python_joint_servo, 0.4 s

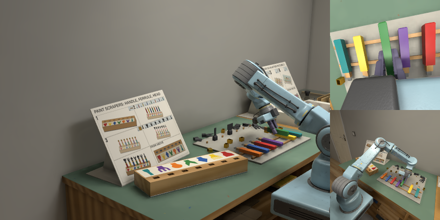R joints -7 61 -61 95 0 91 90, 437 -264 916, -56 -1 -83, -4 100 2, 14. Torso joints 519. Base. Camera -519 1486 1526, 66 -70 -26, -73 -69 0
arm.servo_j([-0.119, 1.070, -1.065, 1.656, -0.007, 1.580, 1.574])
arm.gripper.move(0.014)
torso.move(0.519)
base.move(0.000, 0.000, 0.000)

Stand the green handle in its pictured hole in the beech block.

arm.servo_j([-0.232, 0.829, -0.962, 1.823, 0.004, 1.637, 1.413])
arm.gripper.move(0.000)
